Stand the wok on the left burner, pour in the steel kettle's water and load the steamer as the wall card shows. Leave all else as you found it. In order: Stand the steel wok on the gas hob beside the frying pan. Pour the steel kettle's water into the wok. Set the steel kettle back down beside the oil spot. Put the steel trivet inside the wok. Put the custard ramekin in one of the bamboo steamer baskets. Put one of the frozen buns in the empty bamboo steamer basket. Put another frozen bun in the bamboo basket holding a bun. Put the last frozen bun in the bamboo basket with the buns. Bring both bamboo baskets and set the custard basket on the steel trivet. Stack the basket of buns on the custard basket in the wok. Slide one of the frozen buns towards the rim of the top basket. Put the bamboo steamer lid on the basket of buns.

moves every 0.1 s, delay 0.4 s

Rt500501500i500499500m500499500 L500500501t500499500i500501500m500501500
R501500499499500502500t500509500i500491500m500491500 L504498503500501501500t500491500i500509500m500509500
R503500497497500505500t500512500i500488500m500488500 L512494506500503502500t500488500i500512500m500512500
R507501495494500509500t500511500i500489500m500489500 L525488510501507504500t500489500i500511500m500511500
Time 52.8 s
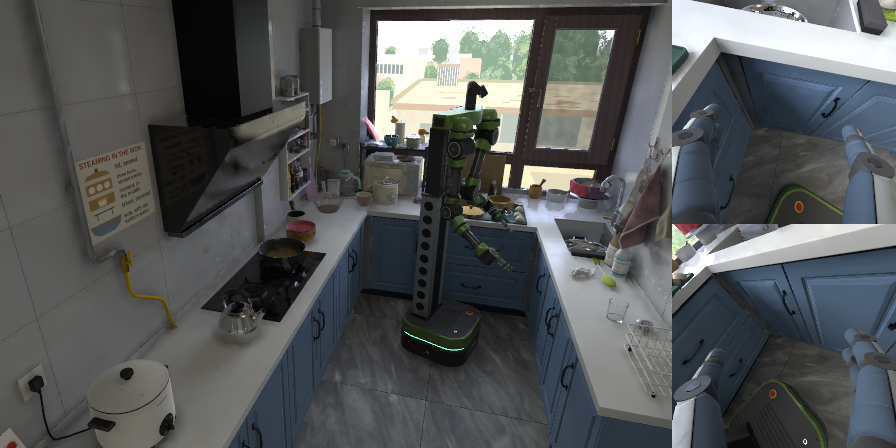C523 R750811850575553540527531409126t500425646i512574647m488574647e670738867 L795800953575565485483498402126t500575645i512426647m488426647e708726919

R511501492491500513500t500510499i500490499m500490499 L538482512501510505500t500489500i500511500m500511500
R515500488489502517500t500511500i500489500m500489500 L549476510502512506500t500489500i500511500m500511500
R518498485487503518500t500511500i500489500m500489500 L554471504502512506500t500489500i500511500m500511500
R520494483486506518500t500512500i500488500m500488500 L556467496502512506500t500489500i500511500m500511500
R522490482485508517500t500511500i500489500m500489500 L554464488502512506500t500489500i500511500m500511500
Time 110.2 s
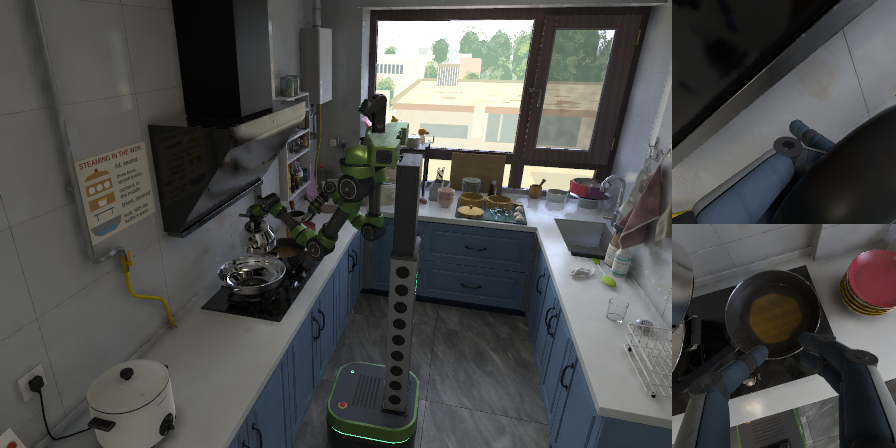C523 R455743838449582526546501589034t500474645i512525646m488525647e549736787 L375714786408525531540562568000t500515647i512535560m488533558e483724710

L500503481514500496500
L501503484512500496500
L502502486511501496500t500497500
L503501489510501496500i500470464
L503501491509500496500i500469464
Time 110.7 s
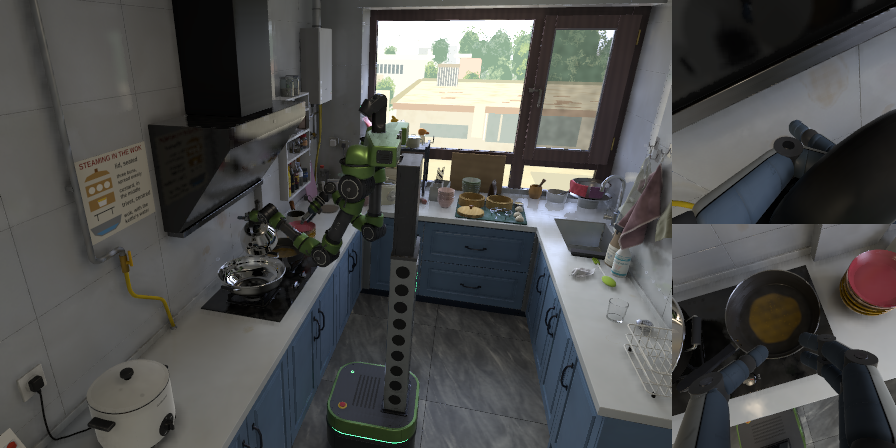C523 R455743838449582526546501589034t500474645i512525646m488525647e549736787 L375715777409518537541544580000t500514646i512535559m488533558e489728701

L502501492508500496500
L501501492507500495500
L501502492507500495500t500496499i500469465
L501501492508500496500i500468465m500452460
L502501492508500496500
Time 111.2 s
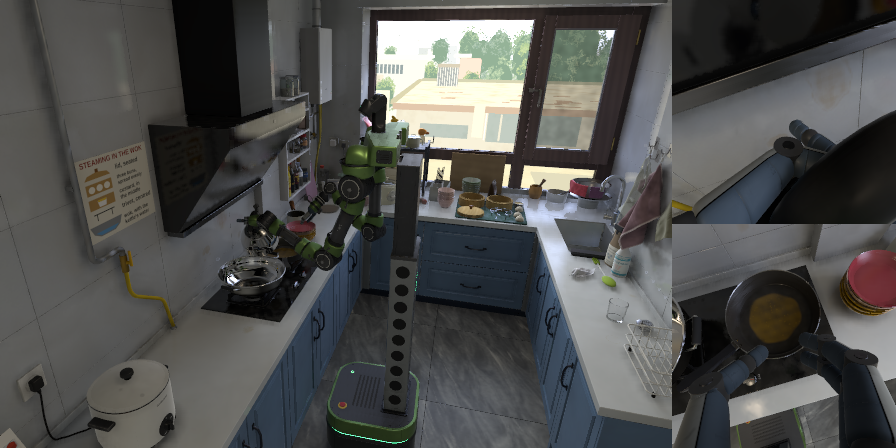C523 R455743838449582526546501589034t500474645i512525646m488525647e549736787 L375717773409514539541535584000t500515647i512535559m488533558e491730698

L503501492508500496500t500497499
L502501492508500496500
L502502492508500496500t500497498i500468466
L501502492508500496500
L501502492508500495500t500497499
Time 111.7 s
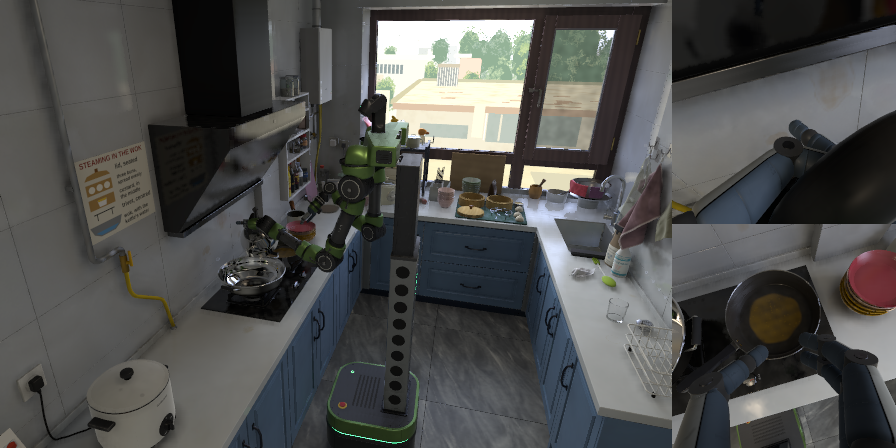C523 R455743838449582526546501589034t500474645i512525646m488525647e549736787 L375719770409512540542530586000t500514646i512535559m488533558e493731696

L501501492508500495500i500468465
L502501492508500496500
L503502492508500496500
L503502492509500496500i500469465
L502502492509500495500t500498500i500469464
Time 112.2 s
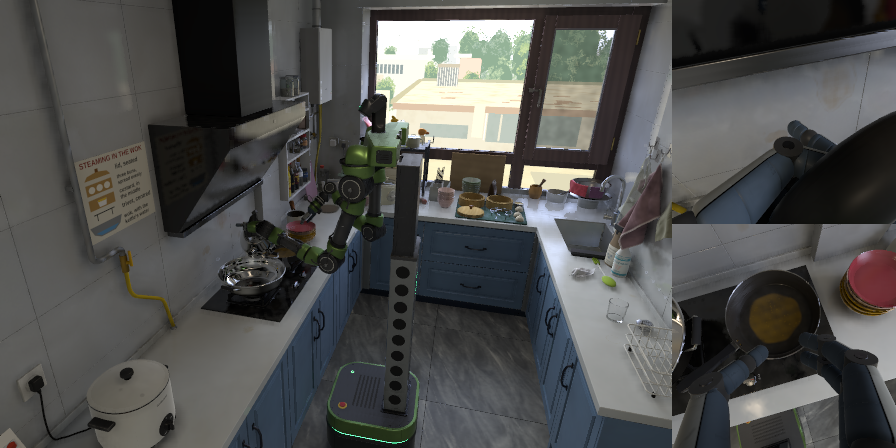C523 R455743838449582526546501589034t500474645i512525646m488525647e549736787 L374721767409510541542524588000t500513645i512535559m488533558e495731694

L501502492509500495500
L501502493508500496500
L501502493508500496500t500497501
L502502493509500496500i500470464
L502501492509500496500i500469464
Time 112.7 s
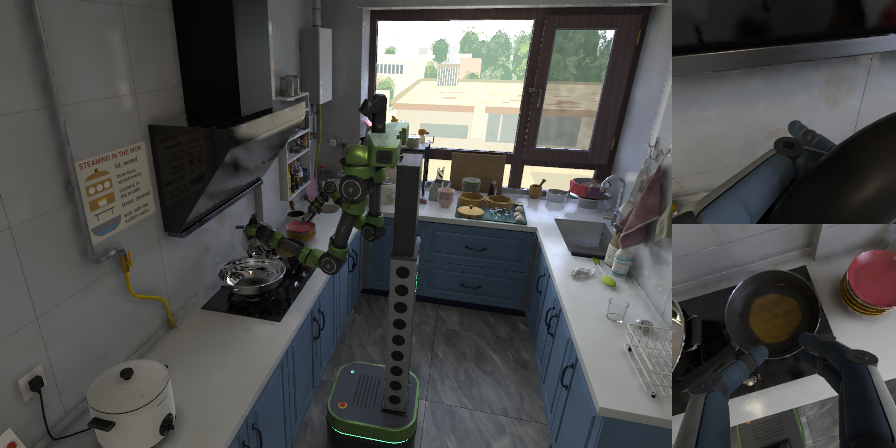C523 R455743838449582526546501589034t500474645i512525646m488525647e549736787 L374723764409508542542517589000t500513646i512535559m488533558e496732693

L502501492509500495500t500496499
L501502492509500495500
L501502492509500495500i500469465
L501502493509500496500i500468465
L502502493509500496500t500497499
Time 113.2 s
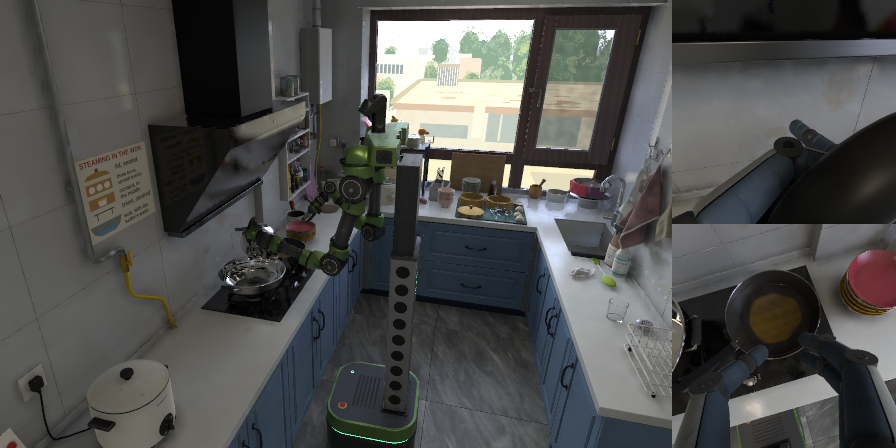C523 R455743838449582526546501589034t500474645i512525646m488525647e549736787 L374726762410505542543512590000t500515647i512535559m488533558e498733691

L502502493509500496500
L502502492509500496500
L502501492509500496500t500497499i500468466
L501501493509500496500
L501500494509500496500t500497498
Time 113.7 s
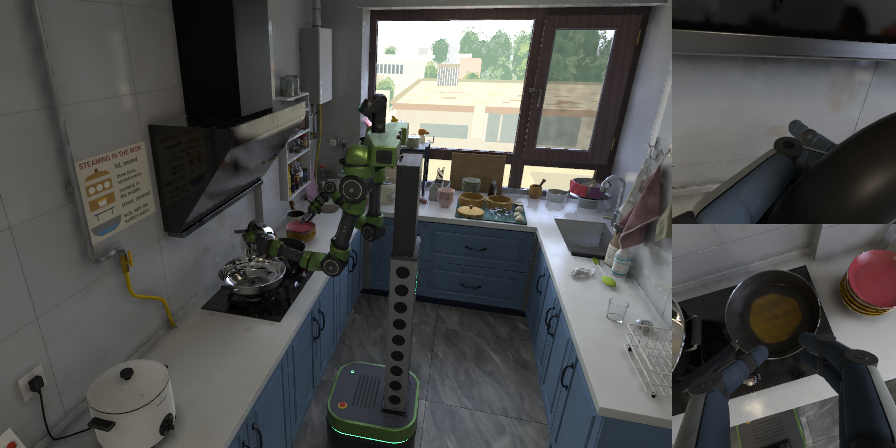C523 R455743838449582526546501589034t500474645i512525646m488525647e549736787 L374728759410503543543505590000t500514646i512535559m488533558e499733690

hold
Li500467466
Lt500497500i500468466
hold
hold
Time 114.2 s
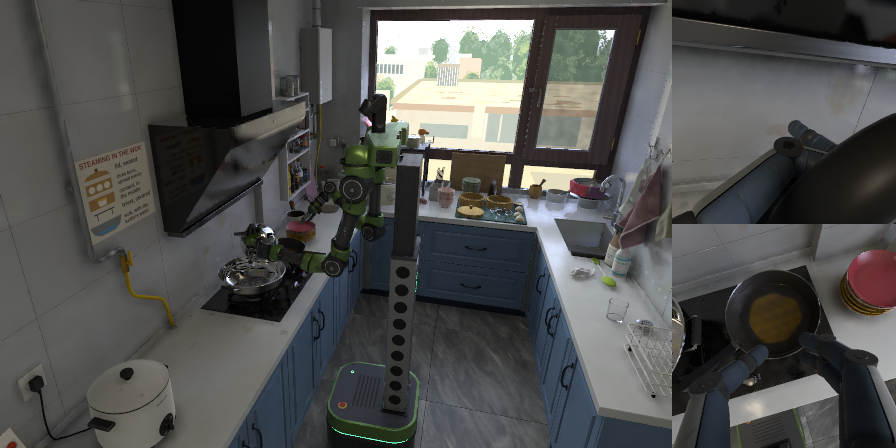C523 R455743838449582526546501589034t500474645i512525646m488525647e549736787 L374730756410500543543500590000t500513645i512535559m488533557e499733690

hold
hold
Lt500497499
hold
hold
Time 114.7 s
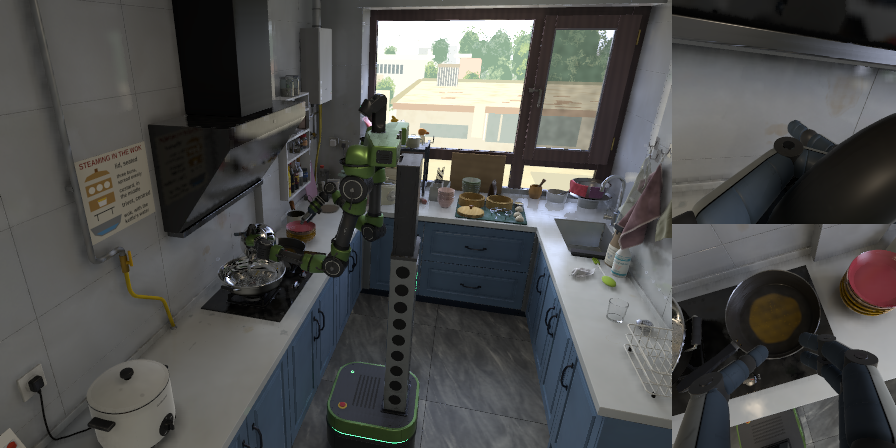C523 R455743838449582526546501589034t500474645i512525646m488525647e549736787 L374730756410500543543500590000t500513646i512535559m488533557e499733690

Li500467466
hold
Lt500498499
hold
Li500467467
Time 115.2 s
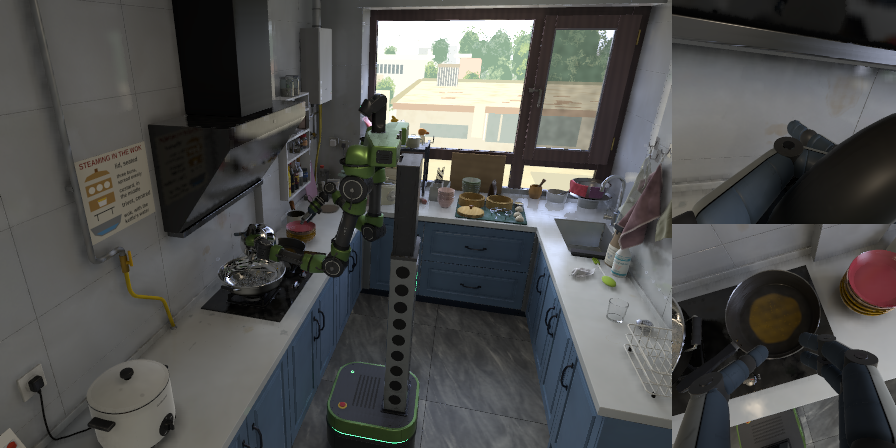C523 R455743838449582526546501589034t500474645i512525646m488525647e549736787 L374730756410500543543500590000t500512645i512535559m488533557e499733690

hold
Li500468466
Lt500498500
hold
L502497499i500468465
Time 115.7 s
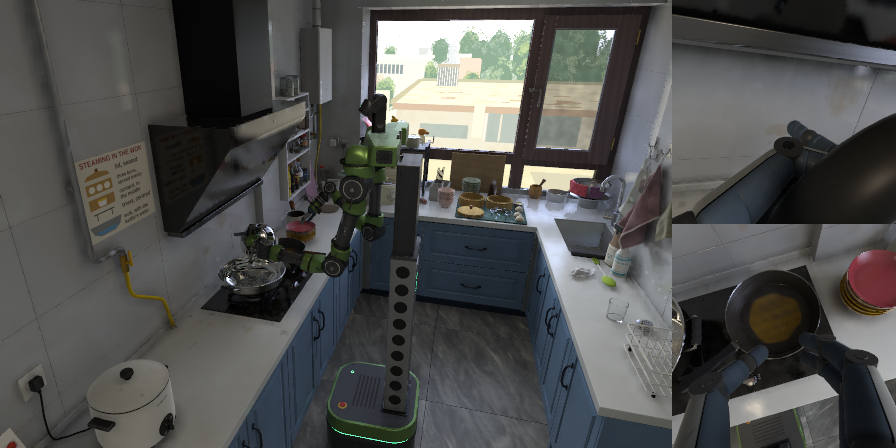C523 R455743838449582526546501589034t500474645i512525646m488525647e549736787 L374730756410500543543499590000t500512645i512535559m488533557e499733690

L502498497506500495500t500497500
L501498496508500495500
L501498495509500495500t500497500
L501498495510500496500i500468466
L501499495510500496500t500497499
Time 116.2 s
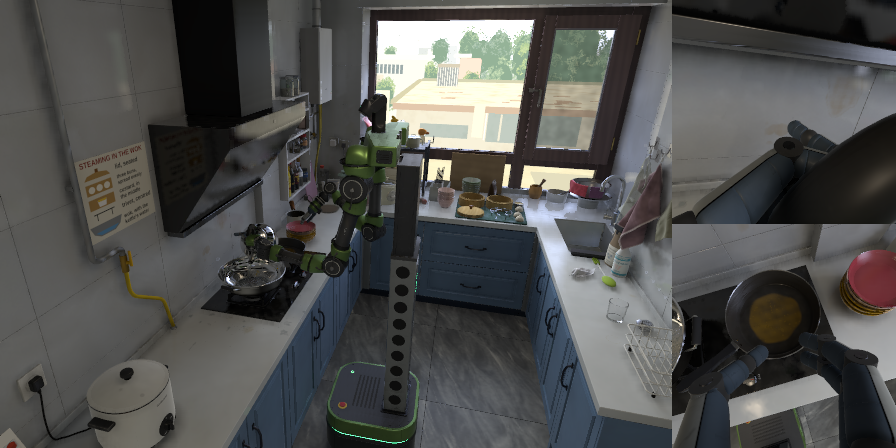C523 R455743838449582526546501589034t500474645i512525646m488525647e549736787 L374730756410500543543499590000t500513645i512535559m488533557e499733690

L501499495510500496500t500497499
L501499495510500496500
L501498495510500496500
L501499495510500496500i500467466
L502499495510500496500
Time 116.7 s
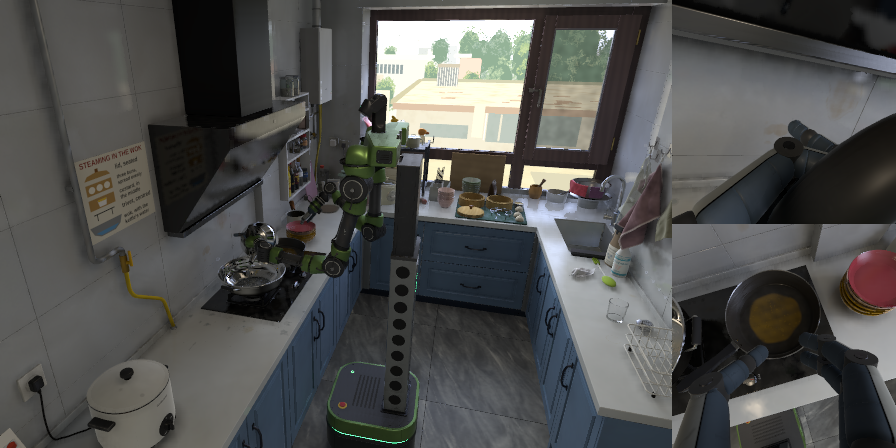C523 R455743838449582526546501589034t500474645i512525646m488525647e549736787 L374731755410498543543492590000t500513645i512535559m488533557e499733689

L502499495510500496500i500467467
L501499495510500496500
L501499495510500496500
L501499495510500496500t500498499
L501499495510500496500
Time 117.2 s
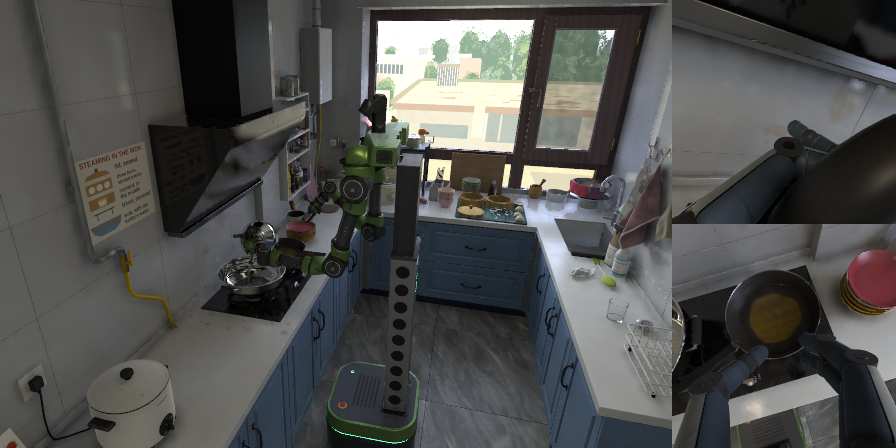C523 R455743838449582526546501589034t500474645i512525646m488525647e549736787 L373731753410495543543485589000t500513645i512535559m488533557e499733689

L501499495510500496500
L501500495510500496500t500497499
L501500495510500496500t500497500
L501500495510500496500i500468466
L501500495510500496500t500498500
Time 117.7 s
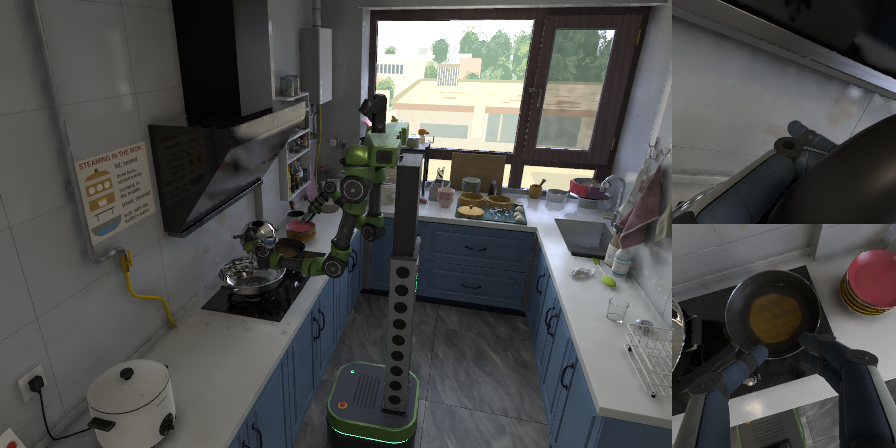C523 R455743838449582526546501589034t500474645i512525646m488525647e549736787 L373732751410492543543478587000t500513645i512535559m488533557e499733689

L501500495510500496500i500467466
L501499496510500496500
L501499496510500496500i500467467
L501499496
L501498497507500496500
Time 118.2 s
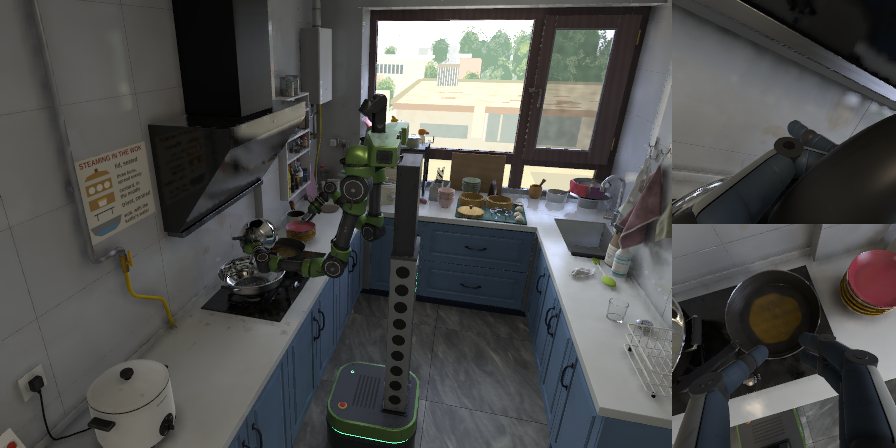C523 R455743838449582526546501589034t500474645i512525646m488525647e549736787 L373734749410490542543471585000t500513645i512535559m488533557e499733688

hold
hold
hold
Lt500498499
hold
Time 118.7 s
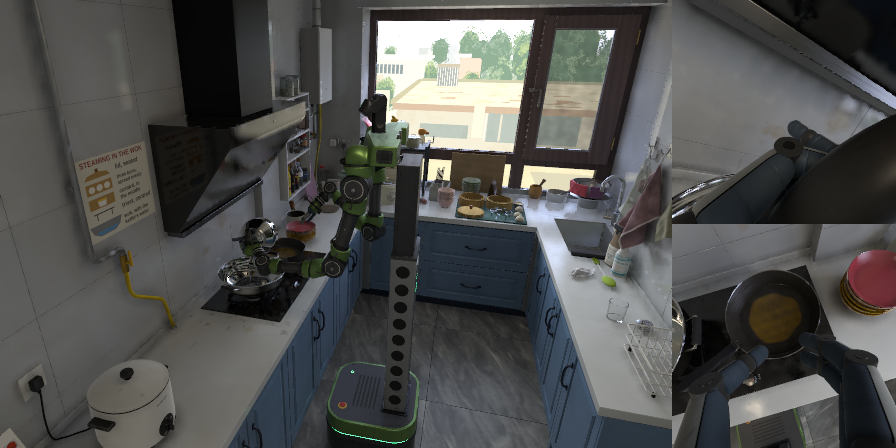C523 R455743838449582526546501589034t500474645i512525646m488525647e549736787 L373735748410488542543466584000t500513645i512535559m488533557e498733688

hold
Lt500497499
Li500467467
Lt500498500
Li500468466
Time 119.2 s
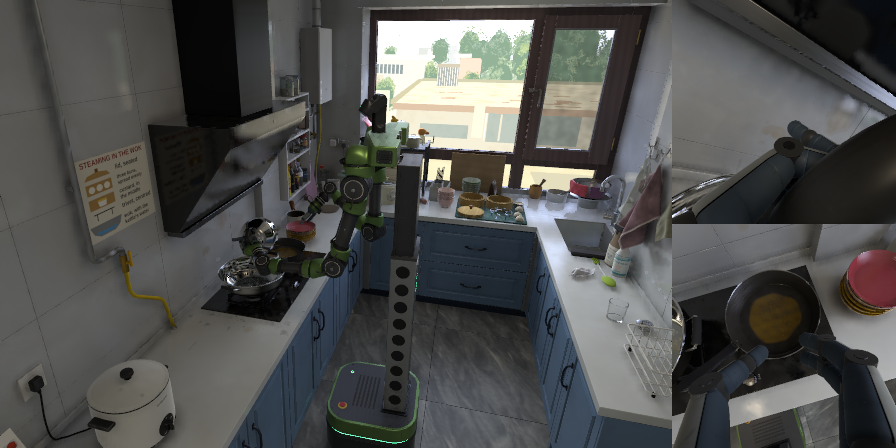C523 R455743838449582526546501589034t500474645i512525646m488525647e549736787 L373735748410488542543466584000t500513645i512535559m488533557e498733688

hold
hold
hold
hold
hold
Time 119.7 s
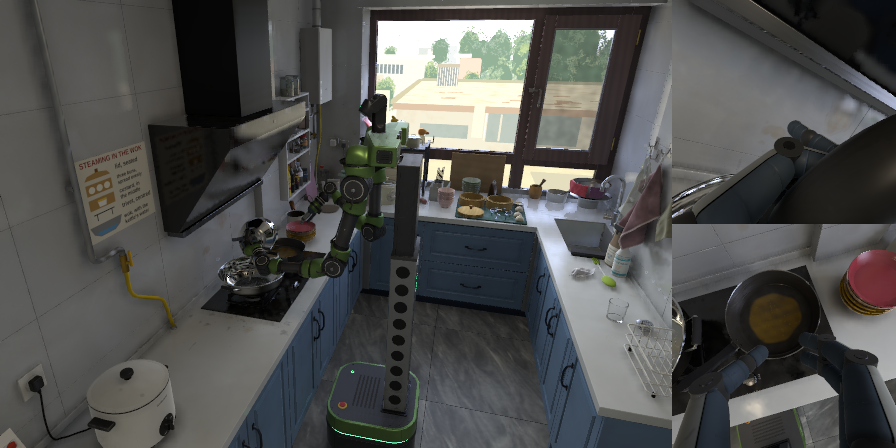C523 R455743838449582526546501589034t500474645i512525646m488525647e549736787 L373735748410488542543466584000t500513645i512535559m488533557e498733688

hold
Li500467467
hold
hold
hold
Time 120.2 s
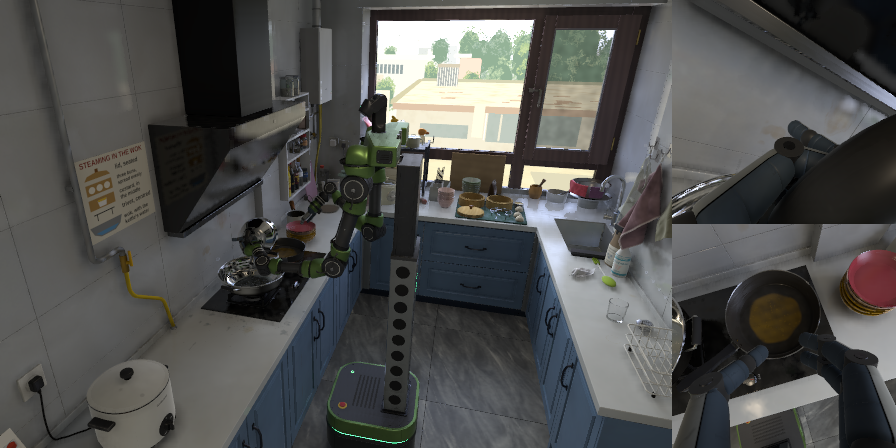C523 R455743838449582526546501589034t500474645i512525646m488525647e549736787 L373735748410488542543466584000t500513645i512535559m488533557e498733688

hold
hold
hold
Lt500497499
hold
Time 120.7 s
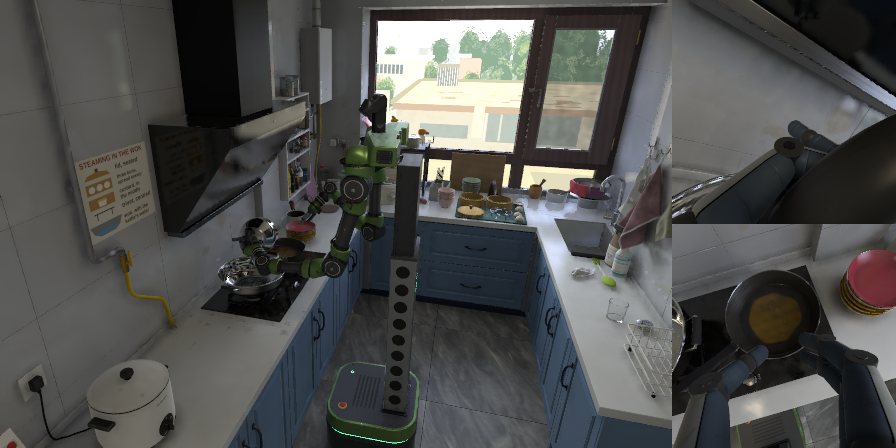C523 R455743838449582526546501589034t500474645i512525646m488525647e549736787 L373735748410488542543466584000t500513645i512535559m488533557e498733688

hold
hold
hold
hold
hold
